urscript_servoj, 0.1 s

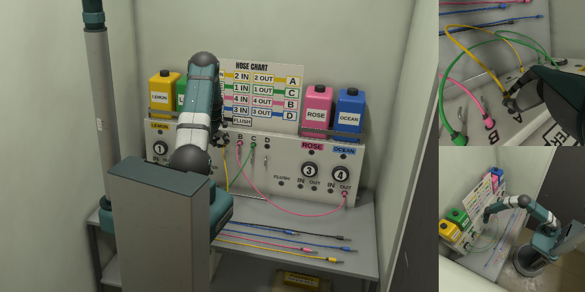R joints -21 49 85 26 -105, 667 191 253, 59 -40 -70, -26 73 -64, 2, tips 15 35 124, 16 60 126, 7 45 63. Torso joints 820. Base. Camera -816 -519 1072, 80 39 -45, 45 -89 1
servoj([-0.3622, 0.8610, 1.4787, 0.4592, -1.8294])
rq_move(249)
set_thumb([0.015, 0.035, 0.124])
set_index([0.016, 0.060, 0.126])
set_middle([0.007, 0.045, 0.063])
set_torso([0.820])
set_base([0.000, 0.000, 0.0000])

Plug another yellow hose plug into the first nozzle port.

servoj([-0.3616, 0.8707, 1.4608, 0.4643, -1.8282])
rq_move(255)
set_thumb([0.016, 0.051, 0.118])
set_index([0.019, 0.043, 0.120])
set_base([0.000, 0.000, -0.0003])
